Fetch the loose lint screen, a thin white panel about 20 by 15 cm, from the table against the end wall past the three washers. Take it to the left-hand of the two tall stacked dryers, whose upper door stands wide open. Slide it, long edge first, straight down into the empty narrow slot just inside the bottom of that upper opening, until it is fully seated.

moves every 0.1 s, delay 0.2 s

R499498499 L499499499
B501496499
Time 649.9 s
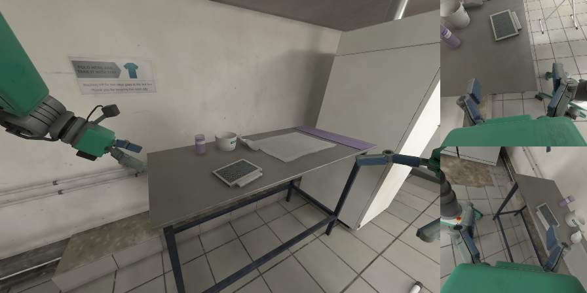C524 R568543299418552523508471595116e657527216 L444549341568565535549495413116e450466266 E508524

B504485498
R500499499 B509469496
B513455493
B516445491
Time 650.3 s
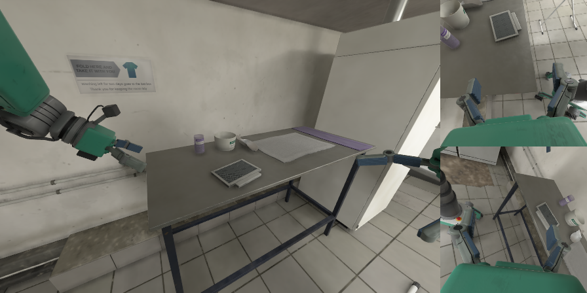C524 R568543299418553523508471595116e658527216 L445550341568564534549494413116e451466266 E508524

B517441491
B517441491
B515448492
B512459493
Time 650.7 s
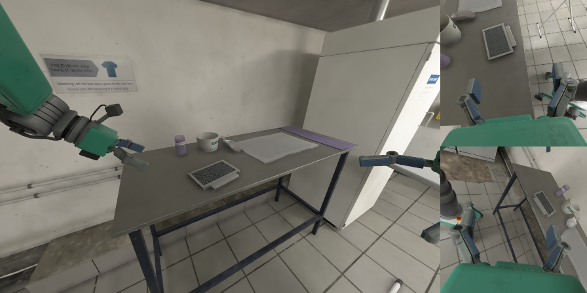C524 R570544299418552523508471595116e655529215 L446549341568565534549495413116e449466265 E508524

B508473496
B504488498
hold
hold
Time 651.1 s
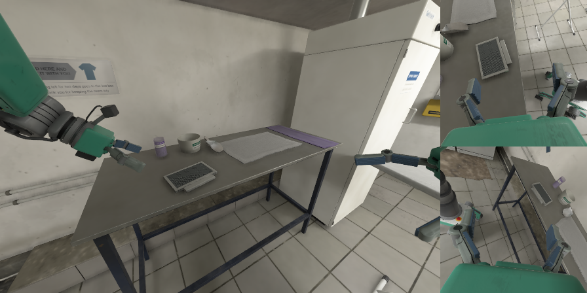C524 R566544299417551523508471595116e653526216 L443549341567566535550495413116e445466267 E507524

hold
hold
hold
hold
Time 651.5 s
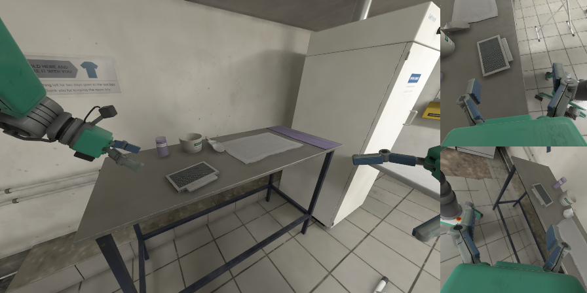C524 R566543299418553522508471596116e657525217 L443550341568564534549494413116e449466267 E508524

hold
hold
hold
hold
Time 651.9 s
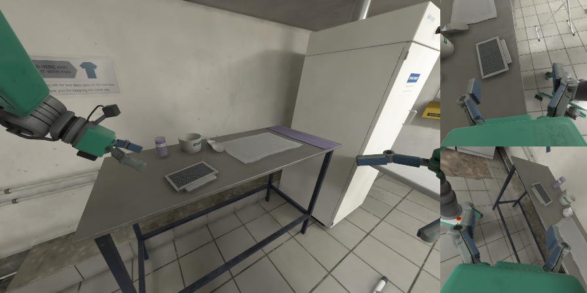C524 R568544299418552523508471595116e657527216 L445549341568565534549495413116e450466266 E508524

R498497499 L498498499 B500500500
R499495499e500497500 L499495499e502497500
R500490499e500492500 L500490499e502492501
R500485499e500486500 L500485499e501486501
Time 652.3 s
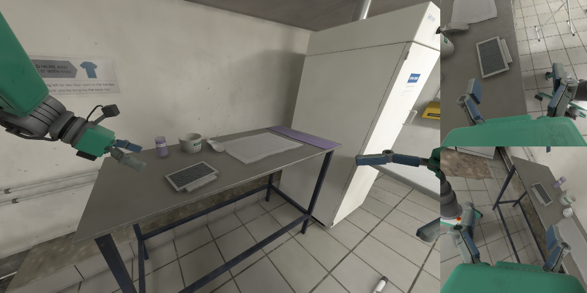C524 R568543299418552523508471595116e657527216 L444549341568565534550494413116e450466266 E508524

R499480499e500482501 L499480499e501482501
R498476499e500478501 L498476499e501479500
R498472499e500476501 L498472499e501477498
R499472499e500476501 L499473499e501478499
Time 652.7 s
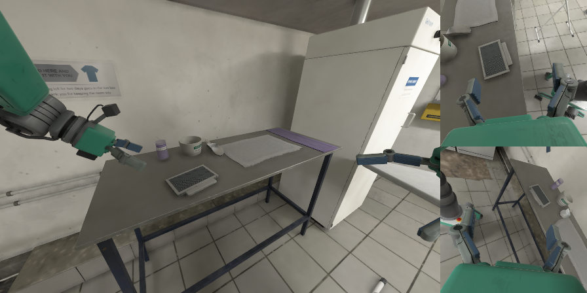C524 R568543299418552523508471595116e657528216 L445549341568565534550494413116e450467266 E508524

R499474499e500477500 L499475499e501478499
R499478499e500479500 L499478499e501479501
R498478499e500479500 L499478499e501479502
R498477499e500478500 L499478499e501479502
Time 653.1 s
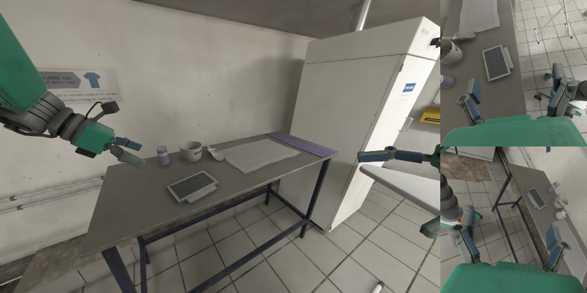C524 R568541299418552523508471595116e657527216 L445547341568565535550495413116e450467265 E508524

R499476499e500477500 L498476499e501479501
R499477499e500479500 L498477499e500479501
R499478499e500479500 L499478499e500479501
R498477499e500479501 L499478499e501479501
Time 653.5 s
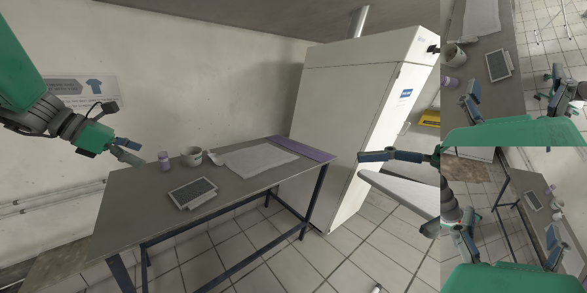C524 R568542299418552523508471595116e657527216 L445547341568565534549494413116e450467265 E508524

R498477499e500479500 L499478499e501479501
R498476498e500478500 L498477499e501479501
R499478498e500479500 L498478499e501479501
R499477499e500479500 L498477499e501479501
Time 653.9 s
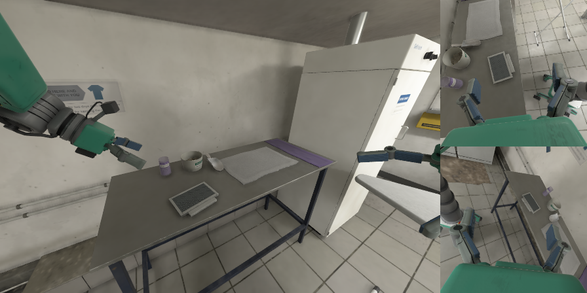C524 R568542299418552523508471595116e657527216 L445547341568565535549495413116e450467265 E508524

R499478499e500479501 L499479499e501479502
R498476499e500478501 L499477499e501479501
R498477499e500478501 L499477498e501479501
R498478499e500478501 L498477498e501479501
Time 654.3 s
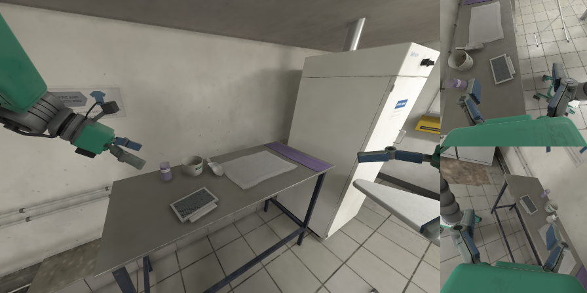C524 R568542299418552523508471595116e657528216 L445548341568565535550495413116e450467265 E508524

R499478499e500478500 L499478499e501479502
R499477499e500478500 L499478499e501479502
R499476499e500478500 L499477499e501479501
R498477498e500479501 L498477499e501479501
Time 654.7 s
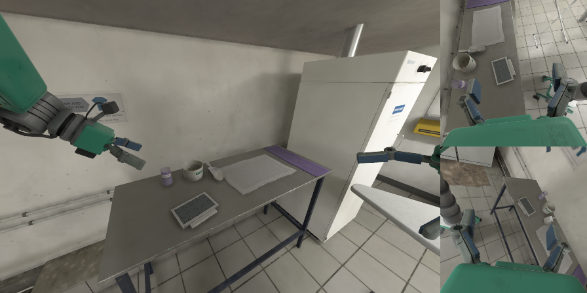C524 R568542299418552523508471595116e657527216 L445548341568565535549495413116e450467265 E508524

R498479498e500480500 L498480499e500480503
R498484499e501481500 L498484499e500481505
R499489499e500487500 L499490499e501487504
R499494499 L499495499
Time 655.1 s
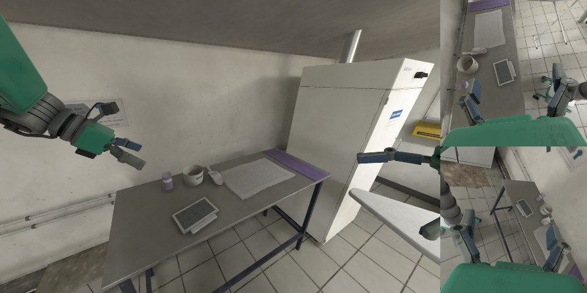C524 R568542299418552523508471595116e657528216 L445548341568565535549495413116e450467265 E508524

hold
hold
hold
hold
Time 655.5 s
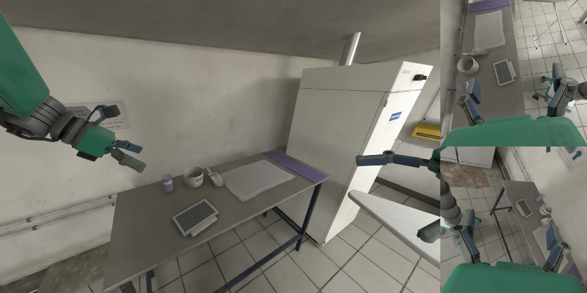C524 R568544299418552523508471595116e657527215 L445549341568565534549494413116e450466266 E508524

R494502500502499500500 L499504502500499499500
R489508502504497500493 L501511506499497497500
R479518505507494500500 L503524512497495494500
R471527509510491499487 L504535518496492491500e489515535
R464534511513489499500 L505544523496491489500e487521543
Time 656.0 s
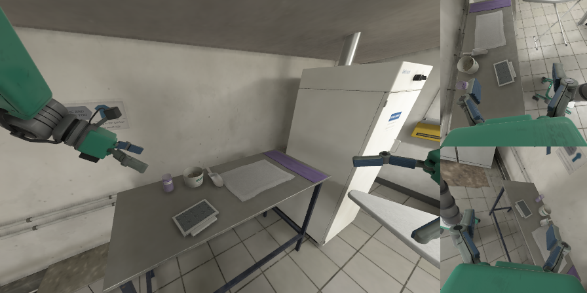C524 R566545300417552523506469595116e656526217 L445551342568564535551493414116e449467268 E508524

R461536512514489499494 L505548525496489489500e485526545
R461538511515489500500 L506548524495489489500e485529543
R461538510515489500495 L507545522494488490500e488531540
R462539509514489501500 L508542521493488491500e493530535
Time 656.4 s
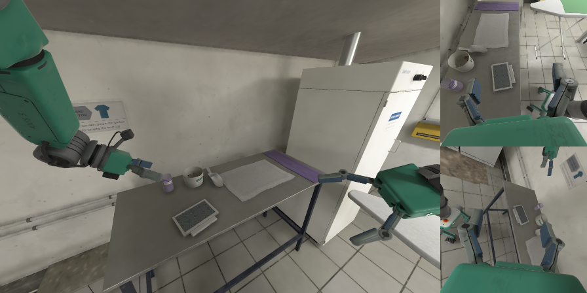C524 R553559304415549519493454588096e653522230 L448568351572557540559480422116e443474284 E508524

R462538509514490502495 L508539521493487493497e496530530
R462539509514490503500 L508537520492486494500e500528524
R462539509514491504495 L509533518491486495500e504525519
R462539508514491505500 L509529516489486497500e508521514
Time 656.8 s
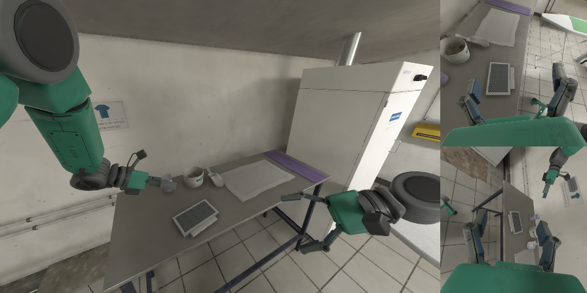C524 R538575308412545514480438576086e649527248 L452587360572552547568465435116e440487298 E508524

R462539507514492505495 L508527515488485498500e511518511
R462540507514493506500 L508524514488485499500
R462540507513493506495 L508523513488485500500
R462540506513494506500 L507522512487484501500
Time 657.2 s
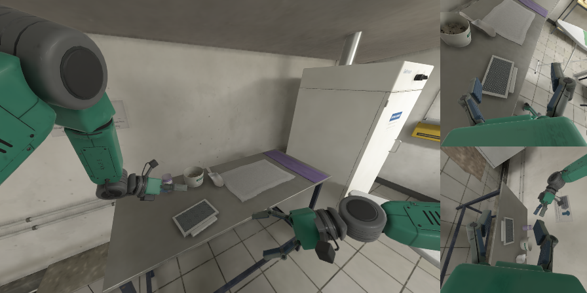C524 R523592312408537510475423559076e642545265 L456600367564556552576453456113e442495304 E508524

R462540506513495506495 L507521511487484502500
R462541504512496506500 L506519510488484503500
R462541503512496506495 L506518509489484503497e516511502
R463541502512497506500 L505517509489484504500e514511502
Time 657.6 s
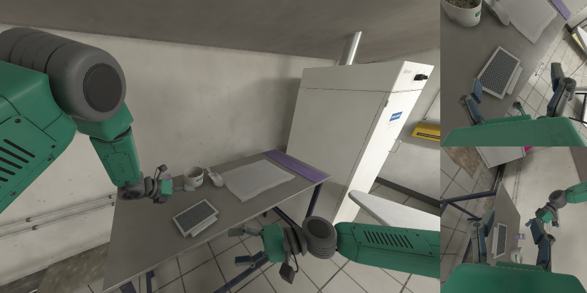C524 R507609315404528507478412542067e631569273 L459610373552566554584448483113e447500306 E508524

R463541502512498506495 L504517508489484505500e510510503
R463542501512499507500 L503516507489484506500e504509504
R463541500511500507495 L504515506489484506500
R463542499511500507500e449554476 L504515505489484506500
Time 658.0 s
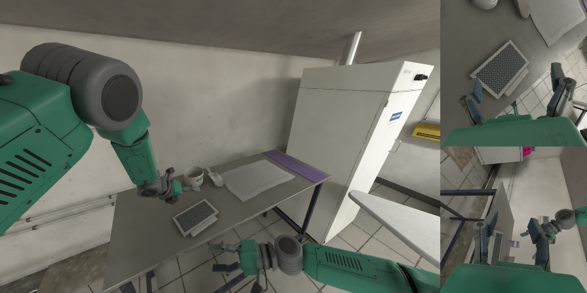C524 R492626316402518506484405526057e616594272 L462618377536577552587452511112e452503306 E508524

R463541499511500507495e444548476 L503516505490484506500
R463542499510500507500 L502515506490484506500
R466538502509501506500 L501513507490484506500
R472528508507501503500 L500513507490484506500
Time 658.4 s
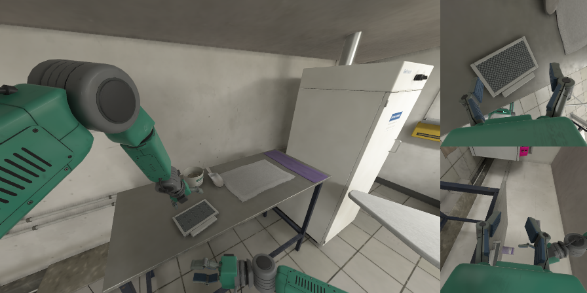C524 R477643317400507507494401510047e595616264 L464626380518587545585464537110e446506310 E508524

R481517512504501501500 L503515504489484506500
R491507512 L505515504489484506500
R497502508 L506515504489484506500
R500499504500500500500 L506515504490485506500
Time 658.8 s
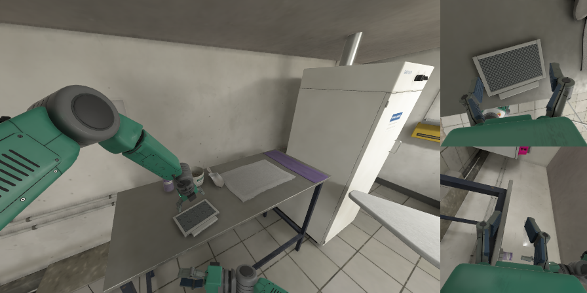C524 R466656320400500507500400500047e576623260 L466632383501594534577478560110e433518317 E508524

L506515504490486506500
L504518503492489505500
L502522501495492503500
L501523500498495502500
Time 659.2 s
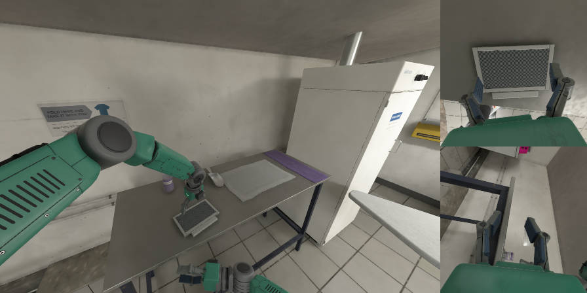C524 R465657322400500507500400500047e573622262 L467639386487597518563494578110e438532320 E508524

L500522499
L500517499
L500511499
hold
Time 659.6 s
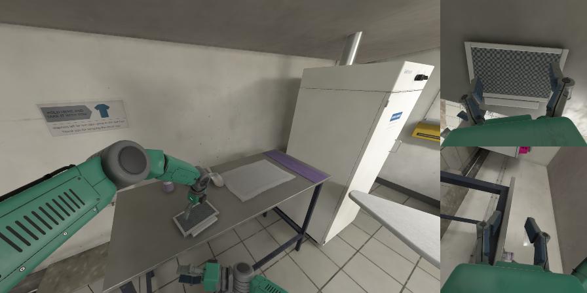C524 R464657322400500507500400500047e572622262 L467648386482598511556501583110e441545320 E508524

hold
hold
hold
hold
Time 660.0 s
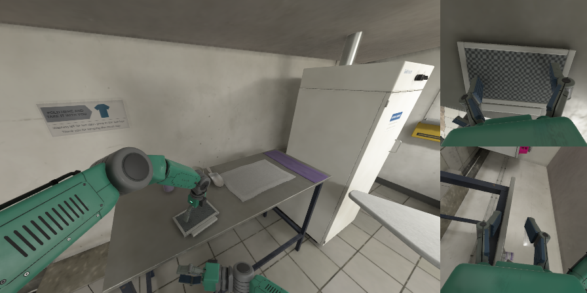C524 R464657322400500507500400500047e572622262 L467652387482598512556500583110e442548320 E508524

hold
L500497498
R501497498 L500496497
hold
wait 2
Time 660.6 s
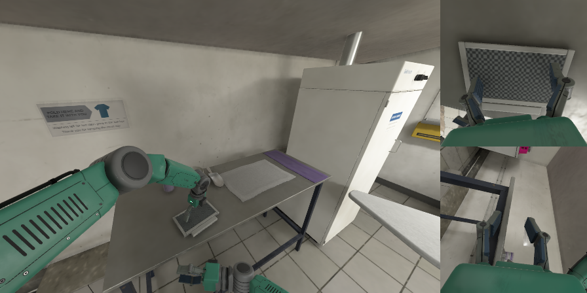C524 R465656322400500507500400500047e573622262 L467651386482598512556500583110e442548320 E508524

L501500498
L501503498
L501506498500500499500
L500508498
L500507498
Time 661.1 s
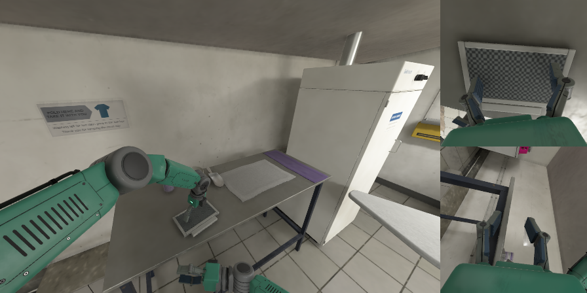C524 R465657322400500507500400500047e573622262 L467652386482598512556500583110e442548320 E508524

L500506497
L499506494500501500497
L498506489500502501508
L495506479501504502500
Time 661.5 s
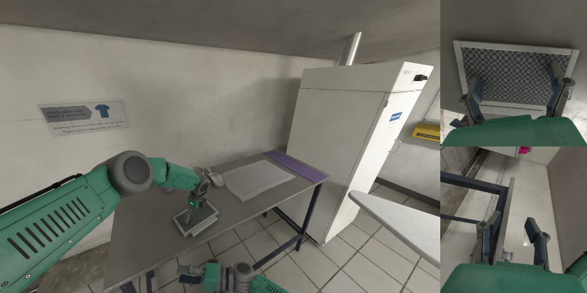C524 R465656322400500507500400500047e573622262 L467654387483598512556500583111e442551321 E508524

R500498499 L493506469502506503500e502478500
L491506461502508504490e506471497
L490506458502508504497e512473496
L489506456501508504500e516475494
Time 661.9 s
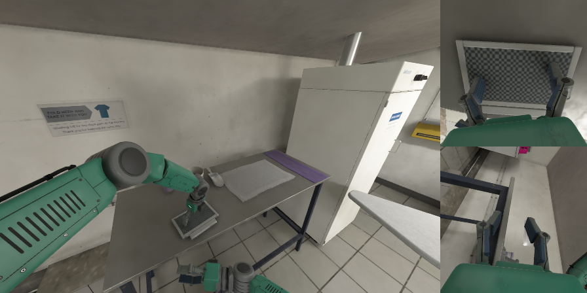C524 R465656322400500507500400500047e573622262 L466654381482597515560499580108e441543321 E508524

L488506457501508504500
L489508459501508504500
L490507465501506504500
L493506473500504503500
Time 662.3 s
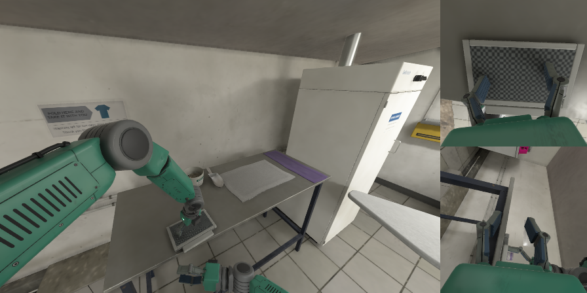C524 R465657322400500507500400500047e572622263 L462654366480596522569498572101e447529318 E508524

L494506482
hold
L497506495
L497506496498500502496
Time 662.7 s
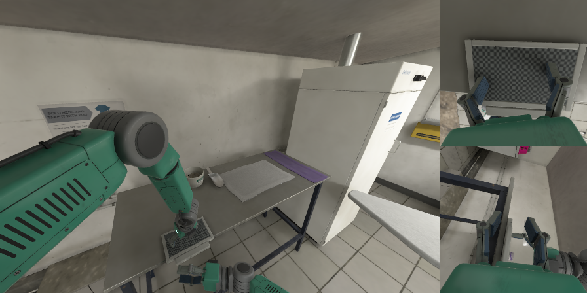C524 R464657323400500507500400500047e572622263 L459654356479595525573498568105e457524314 E508524

L497506496498500502490
hold
hold
hold
